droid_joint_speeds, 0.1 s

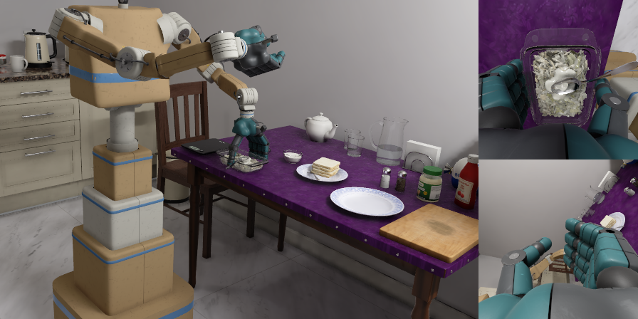R joints 75 3 40 -82 90 -93, 610 181 563, -30 95 -11, 40 2 -92, 26, tips 0 -28 180, 43 24 184, 14 24 184, -14 24 184, -43 24 184. L joints -25 52 118 -133 79 -75, 256 465 49, 7 0 -100, 1 -100 0, 140, tips 0 90 181, 43 -76 184, 14 -76 184, -14 -76 184, -43 -76 184. Torso joints 583. Camera 1826 -1061 765, -69 65 -32, 67 74 6

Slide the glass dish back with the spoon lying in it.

[0.00, 0.00, 0.00, 0.00, 0.00, 0.00, 0.83, 0.000, 0.000, 0.000, 0.000, 0.000, 0.000, 0.000, 0.000, 0.000, 0.000, 0.000, 0.000, 0.000, 0.000, 0.000, 0.00, 0.00, 0.00, 0.00, 0.00, 0.00, 0.20, 0.000, 0.000, 0.000, 0.000, 0.000, 0.000, 0.000, 0.000, 0.000, 0.000, 0.000, 0.000, 0.000, 0.000, 0.000, 0.000]
